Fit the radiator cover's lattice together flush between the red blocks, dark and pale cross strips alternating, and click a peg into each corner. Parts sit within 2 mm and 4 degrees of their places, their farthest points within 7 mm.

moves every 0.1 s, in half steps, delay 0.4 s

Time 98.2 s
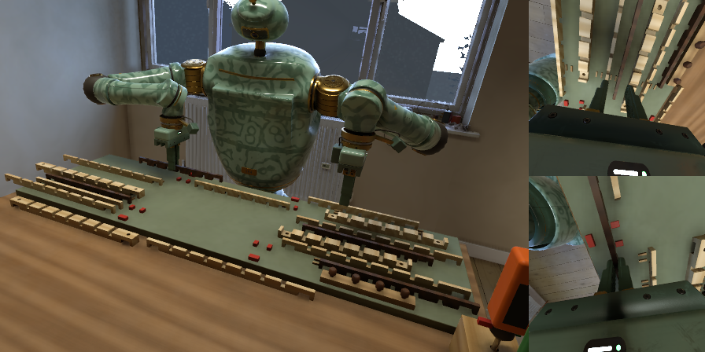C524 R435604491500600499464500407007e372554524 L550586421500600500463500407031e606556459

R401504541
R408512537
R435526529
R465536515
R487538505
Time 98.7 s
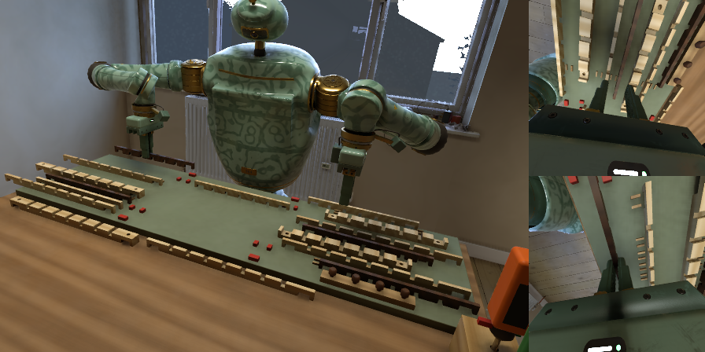C524 R411600501501600499465500406007e363548552 L550585421500600500463500407031e606556459

R496532501
R500522502
R500512502
R500504500
hold
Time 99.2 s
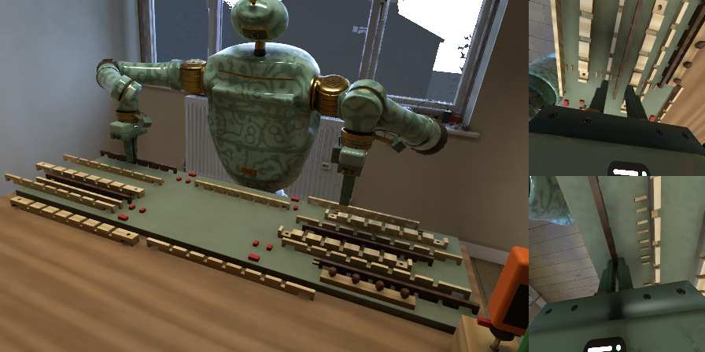C524 R399608507500600500465500406007e364547569 L550586421500600500464500407031e607556459

hold
R500500500500500500512 L500506490500500502506
R500498500 L499514478
L496528460500500500500
R500494500 L497540447
R500482502 L495554448500498500500
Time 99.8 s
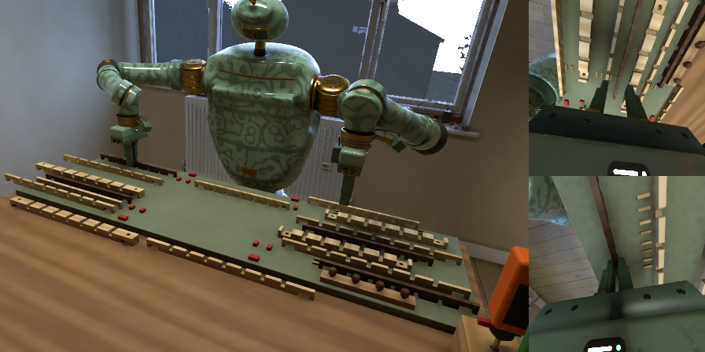C524 R399610507500600500465500406007e364548569 L550585421500600500463500407031e606556459

R500464500 L498560459
R491442490 L500552477
R477428475500500500511 L500536492
R458432457 L500518498
R444442440
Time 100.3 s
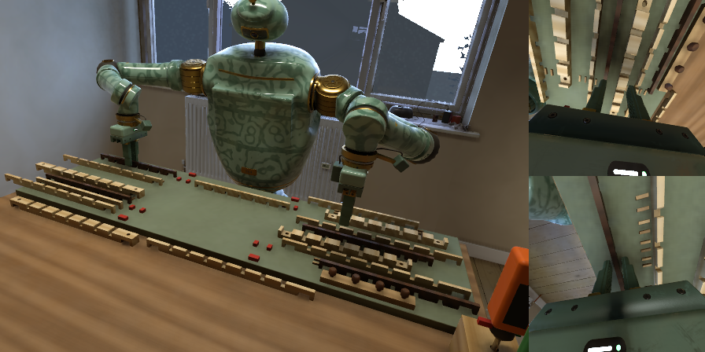C524 R399609507500600500465500406019e364548569 L549594410499600501464501407037e601562456

R438456433
R440466435
R452476450
R469484467
R486492485
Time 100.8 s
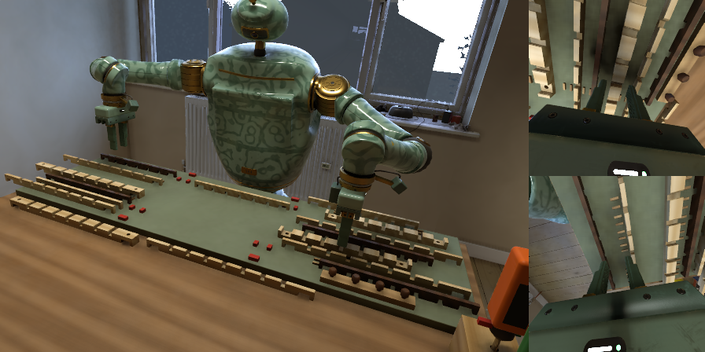C524 R391593498500600500464500407030e363545564 L549602407499600500464500407037e599568457

R495498495
hold
hold
hold
hold
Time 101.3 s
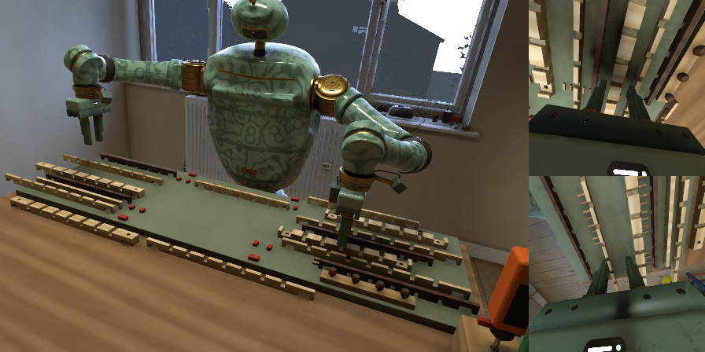C524 R380587487500600500464500407030e363543555 L549602407499600500464500407037e599568457

hold
R502500501
hold
R500500502
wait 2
L500514502
L500526502
L500528502
L500522500
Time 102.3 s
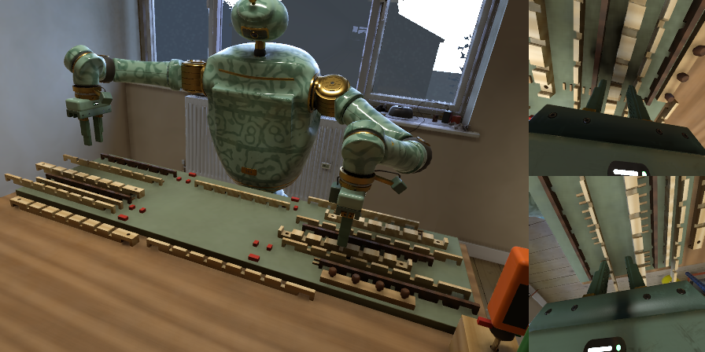C524 R380587487500600500464500407030e363543556 L549602407499600500464500407037e599568457

L500514500
L500506500
hold
hold
L500498502498500500464
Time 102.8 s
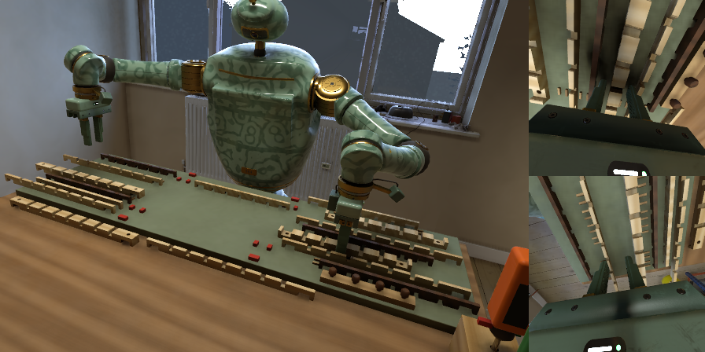C524 R380587487500600500464500407030e363543556 L549608407499600500464500407037e598571458

hold
hold
hold
L500496500
L500482500
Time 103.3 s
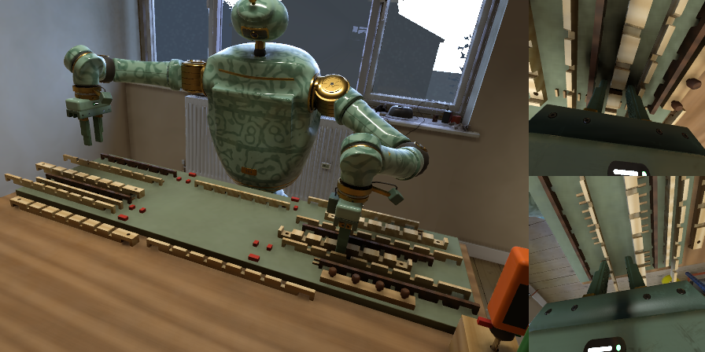C524 R380587487500600500464500407030e363543556 L549609407499600500464500407021e598571458

L499466502
L484456510500506498500
L466454519502514500500
L437466530500526500500
L415482540500534500500
L404494547500538500500
